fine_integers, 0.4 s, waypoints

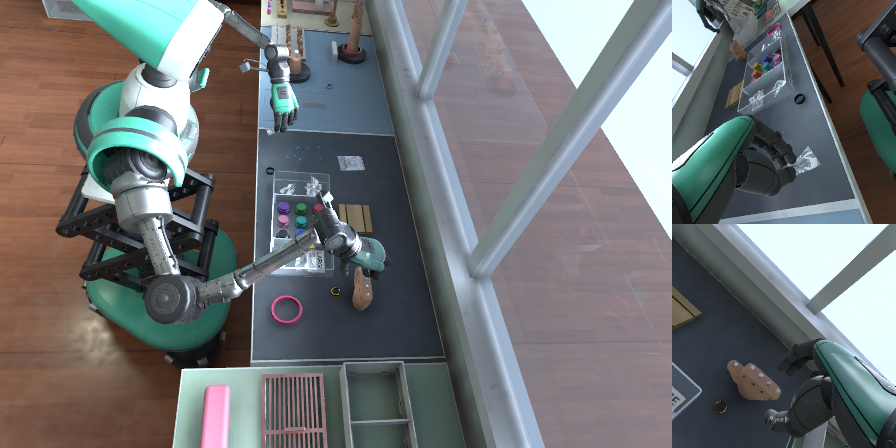R 580 -341 926, 0 1 -100, 97 26 0, 54, tips 15 12 124, 24 81 125, 7 81 125, -10 40 66, -21 39 60. L 355 244 814, 2 0 -100, -32 95 -1, 0, tips 15 -37 124, 24 -52 125, 7 -52 125, -10 -41 64, -22 -40 58. Base. Camera 398 -930 1827, 11 62 -78, 99 0 14
57990,-34088,92631,-19113,-24839,-35,5413,1508,1208,12413,2388,8127,12522,656,8114,12524,-972,3982,6650,-2090,3912,5973,35514,24383,81374,-5129,30846,-99,32,1469,-3685,12448,2392,-5246,12489,671,-5189,12499,-975,-4078,6410,-2152,-3971,5767,0,0,0

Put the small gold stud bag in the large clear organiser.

58001,-34090,92610,-19112,-24838,-33,5361,1522,1218,12400,2378,8083,12497,654,8124,12546,-979,4024,6600,-2063,3915,5978,35528,24383,82841,-5122,30873,-93,0,1437,-3760,12421,2349,-5173,12431,665,-5118,12471,-984,-4086,6454,-2152,-3971,5867,-6,5,-2
